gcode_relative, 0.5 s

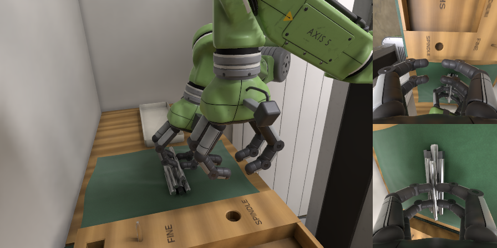R 496 70 24, 36 0 -93, -93 -2 -36, 5, tips 18 -12 130, 18 9 130, -18 10 130, -18 -11 130. L 426 222 96, 0 0 -100, 100 0 0, 22, tips 18 19 131, 18 -19 130, -18 -19 130, -18 19 130. Base. Camera 554 516 314, -18 -90 -40, -98 22 -5

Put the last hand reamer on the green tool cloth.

T1 G91 G1 X0.3 Y0.3 Z-5.1 A0.0 B0.0 C0.0 S0.0
T1 M100 (thumb) 0.0 -2.7 1.2
T1 M100 (index) 0.0 4.4 2.9
T1 M100 (middle) 0.0 5.3 2.9
T1 M100 (ring) 0.0 -5.9 3.1
T2 G91 G1 X0.0 Y0.0 Z0.0 A0.0 B0.0 C0.0 S22.4
